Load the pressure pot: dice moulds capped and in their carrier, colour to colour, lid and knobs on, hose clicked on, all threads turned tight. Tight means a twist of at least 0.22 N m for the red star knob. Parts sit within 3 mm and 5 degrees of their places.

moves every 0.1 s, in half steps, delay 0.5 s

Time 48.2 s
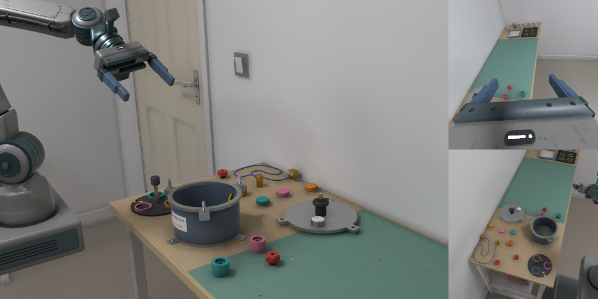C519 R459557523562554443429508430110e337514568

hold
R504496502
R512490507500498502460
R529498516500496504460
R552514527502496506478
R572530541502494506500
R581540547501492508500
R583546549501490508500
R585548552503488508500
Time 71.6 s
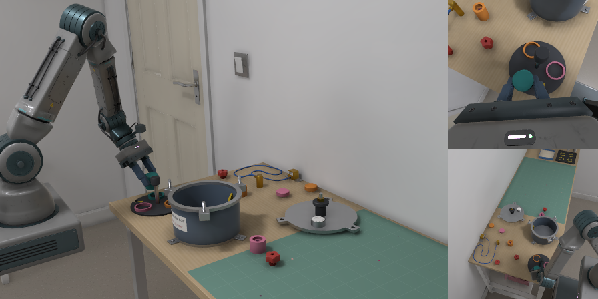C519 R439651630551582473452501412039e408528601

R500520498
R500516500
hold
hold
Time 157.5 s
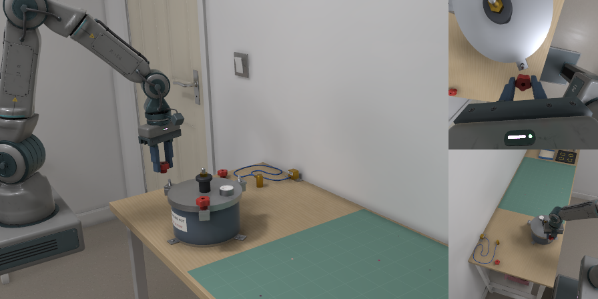C519 R453625585501600499432500426033e385513568

R508516493
R502512498
hold
R500500500
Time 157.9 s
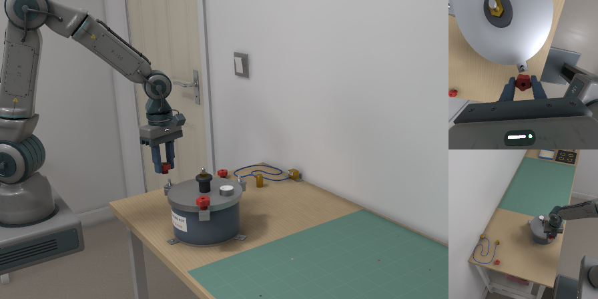C519 R455625583501600499432500426033e386513568

hold
hold
hold
R502502500
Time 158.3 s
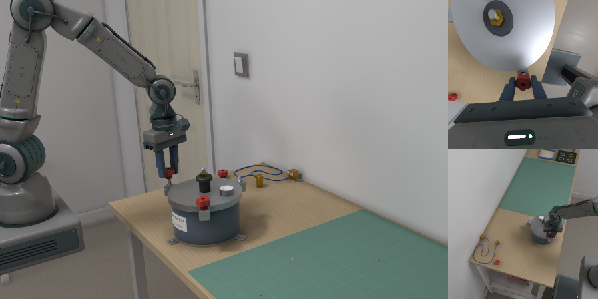C519 R457628582501600499432500427033e390514567

R502506500
R500510500
R498510500
R500512500
R500514500
R500512500
R500510500
R500508500
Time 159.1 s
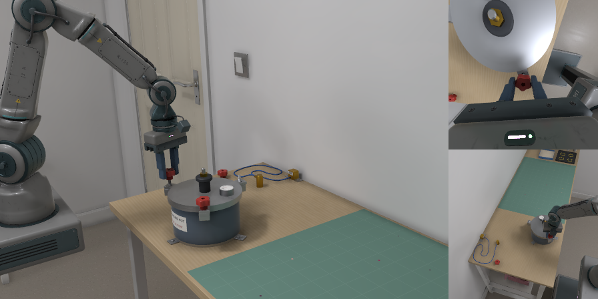C519 R457629582501600499432500427033e391515567

R500506500
hold
hold
R500502502500532500500
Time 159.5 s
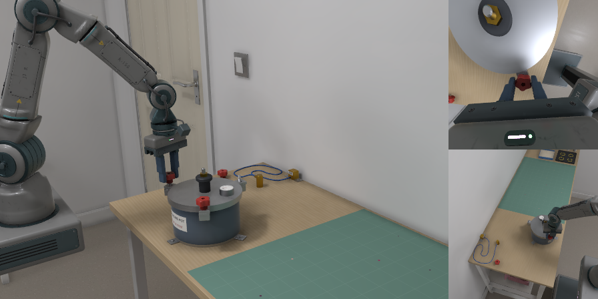C519 R457632581501600499432500427033e392515567

R498502500500568500500
R498502500500596500500
R498502500500612500500
R498502502500618500500
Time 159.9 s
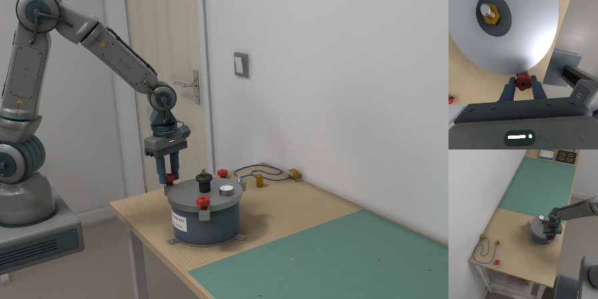C519 R457632581501600499432500427032e393515567

R498502502500620500500
R498502502500620500500
R498502502500620500500
R498502502500620500500
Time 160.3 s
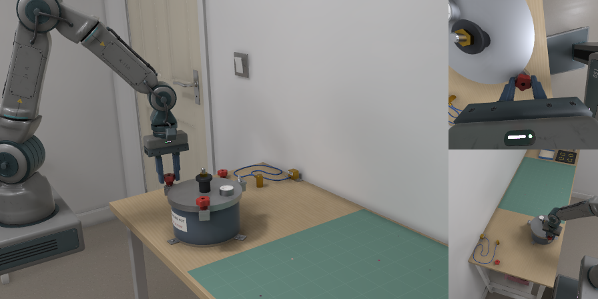C519 R457632581501600499404500471032e393515568

R498500502500620498500
R498502502500620498500
R498502502500620500500
R498502502500620500500
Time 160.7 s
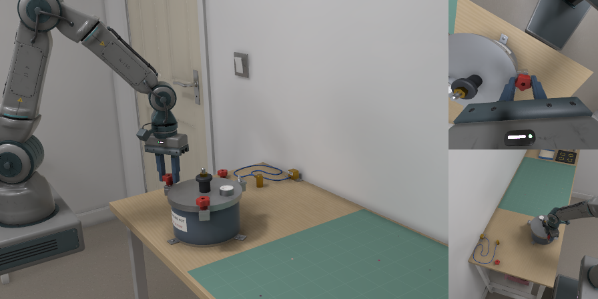C519 R457632581500600499416501554032e393515571

R498502502500618500500
R498502502500618500500
R498502502500620500500
R498502502500620500500
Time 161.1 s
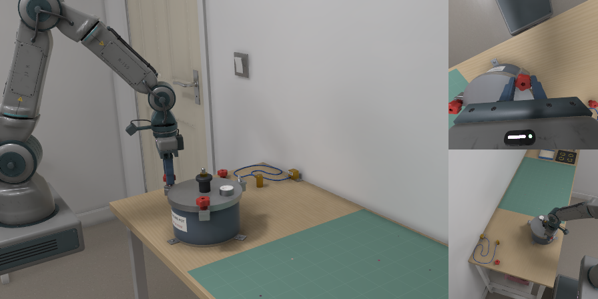C519 R457632581501600499488501599032e392515573

R498502502500620500500
R498502502500620500500
R498502502500620500500e500500506
R498502502500620498500
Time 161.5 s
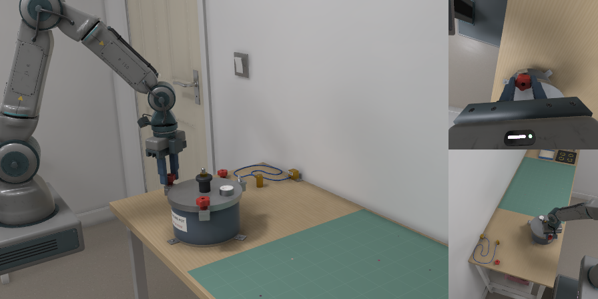C519 R457632581500600499568501574032e392515576

R498502502500620498500
R500502502500620500500
R500502502500614500500
R500502502498588500500
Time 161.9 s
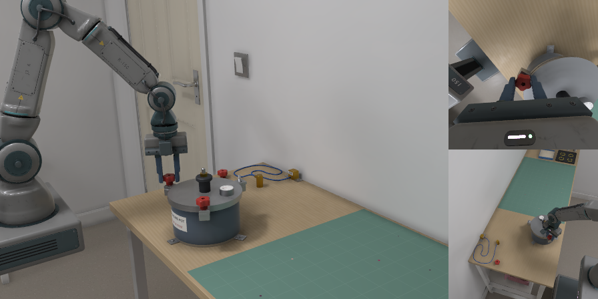C519 R457632581500600499600500496032e392515579

R500502502500560500500
R500502502500544500500
R498502502500540500500
R498502502500542500500e497502520
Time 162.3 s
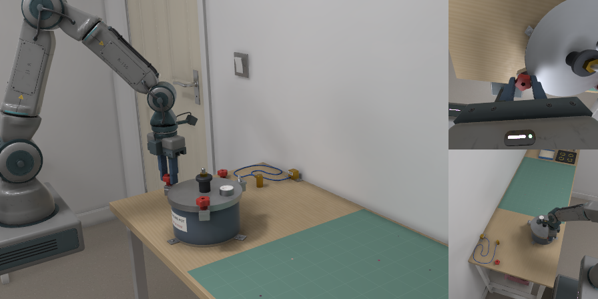C519 R457633581500600499561500421032e392516581

R498502502500542500500e497508550
R498502502498544500500e495518582
R498502502498548500500e493528602
R498502502500546500500e495538610
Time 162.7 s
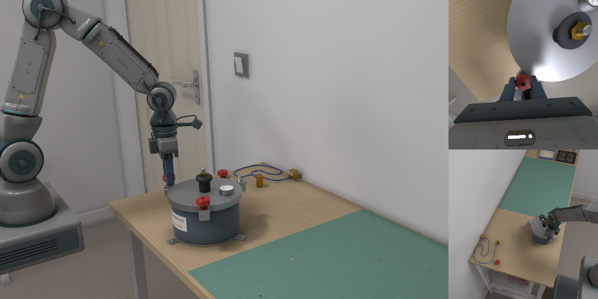C519 R457633581500600499522499402032e391516583

R498500502500506500500e498538590
R500500502498454500512e499524552
R500500502500414500500
R500502502500392500500
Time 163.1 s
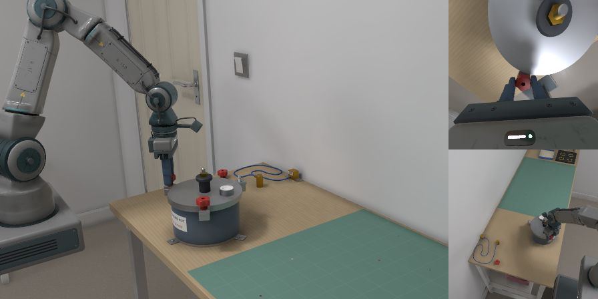C519 R457633581500600499490499400032e390517592

R500500498500382500500
R500500498500380500500
R500498500500380500500
R500500500500380500500
